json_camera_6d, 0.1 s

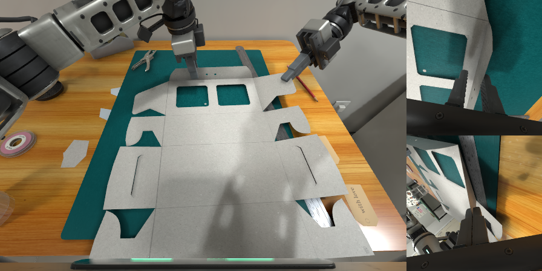R 217 -149 446, -64 74 22, 66 38 65, 0. L -26 -182 487, 17 48 86, -3 -87 49, 22. Base. Head 0 54. Camera 1091, 0 -58 -81
{"right": {"position": [0.217, -0.149, 0.446], "rotation": [-0.394, -0.560, 0.728, 0.659, 0.380, 0.649], "gripper": 0.000}, "left": {"position": [-0.026, -0.182, 0.487], "rotation": [-0.985, 0.105, 0.137, -0.025, -0.873, 0.487], "gripper": 0.022}, "base": [0.000, 0.000, 0.000], "head": [-0.002, 0.951]}

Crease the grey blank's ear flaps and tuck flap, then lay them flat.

{"right": {"position": [0.217, -0.150, 0.447], "rotation": [-0.381, -0.554, 0.740, 0.664, 0.393, 0.636], "gripper": 0.000}, "left": {"position": [-0.026, -0.170, 0.487], "rotation": [-0.985, 0.103, 0.138, -0.023, -0.872, 0.488], "gripper": 0.022}, "base": [0.000, 0.000, 0.000], "head": [-0.001, 0.950]}
